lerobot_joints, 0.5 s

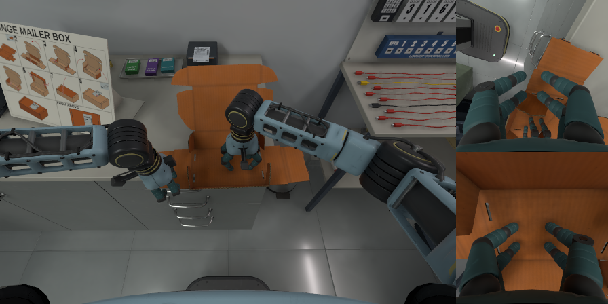R joints 57 18 -75 83 59 -90 -31, 467 -37 913, 0 0 -100, -5 100 0, 40, tips 19 -28 131, 19 28 131, -19 28 131, -19 -28 131. L joints 80 56 -104 126 66 -69 -83, 379 157 947, 12 -9 -99, 93 37 8, 21, tips 18 21 129, 19 -16 128, -19 -16 128, -19 16 128. Torso joints 798. Base. Head 0 56. Camera 120 1 1486, 55 0 -83, 0 -100 0
{"right_j1.pos": 57.2, "right_j2.pos": 17.6, "right_j3.pos": -74.8, "right_j4.pos": 83.4, "right_j5.pos": 58.6, "right_j6.pos": -90.2, "right_j7.pos": -31.2, "right_grip.pos": 35, "right_thumb_x.pos": 18.7, "right_thumb_y.pos": -28.0, "right_thumb_z.pos": 131.3, "right_index_x.pos": 18.6, "right_index_y.pos": 27.8, "right_index_z.pos": 131.1, "right_middle_x.pos": -18.6, "right_middle_y.pos": 28.4, "right_middle_z.pos": 131.1, "right_ring_x.pos": -18.6, "right_ring_y.pos": -28.1, "right_ring_z.pos": 131.2, "left_j1.pos": 80.1, "left_j2.pos": 56.0, "left_j3.pos": -104.3, "left_j4.pos": 126.4, "left_j5.pos": 66.0, "left_j6.pos": -68.7, "left_j7.pos": -83.3, "left_grip.pos": 19, "left_thumb_x.pos": 18.4, "left_thumb_y.pos": 20.9, "left_thumb_z.pos": 129.1, "left_index_x.pos": 18.6, "left_index_y.pos": -16.3, "left_index_z.pos": 127.8, "left_middle_x.pos": -18.6, "left_middle_y.pos": -16.1, "left_middle_z.pos": 128.1, "left_ring_x.pos": -18.6, "left_ring_y.pos": 16.1, "left_ring_z.pos": 128.1, "t1.pos": 798.2, "forward.pos": 0.0, "left.pos": 0.0, "turn_left.pos": 0.0, "pan.pos": -0.2, "tilt.pos": 56.4}

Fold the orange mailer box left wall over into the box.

{"right_j1.pos": 56.6, "right_j2.pos": 17.4, "right_j3.pos": -75.3, "right_j4.pos": 82.3, "right_j5.pos": 58.2, "right_j6.pos": -89.2, "right_j7.pos": -31.7, "right_grip.pos": 41, "right_thumb_x.pos": 18.7, "right_thumb_y.pos": -30.8, "right_thumb_z.pos": 132.2, "right_index_x.pos": 18.6, "right_index_y.pos": 31.8, "right_index_z.pos": 132.1, "right_middle_x.pos": -18.6, "right_middle_y.pos": 34.4, "right_middle_z.pos": 132.3, "right_ring_x.pos": -18.6, "right_ring_y.pos": -30.8, "right_ring_z.pos": 132.0, "left_j1.pos": 74.4, "left_j2.pos": 65.1, "left_j3.pos": -105.5, "left_j4.pos": 135.6, "left_j5.pos": 44.8, "left_j6.pos": -68.0, "left_j7.pos": -54.9, "left_grip.pos": 40, "left_thumb_x.pos": 18.4, "left_thumb_y.pos": 31.0, "left_thumb_z.pos": 131.5, "left_index_x.pos": 18.6, "left_index_y.pos": -30.3, "left_index_z.pos": 131.1, "left_middle_x.pos": -18.6, "left_middle_y.pos": -30.5, "left_middle_z.pos": 131.4, "left_ring_x.pos": -18.6, "left_ring_y.pos": 31.0, "left_ring_z.pos": 131.3, "t1.pos": 797.4, "forward.pos": -0.1, "left.pos": 0.0, "turn_left.pos": 0.0, "pan.pos": -0.2, "tilt.pos": 56.4}
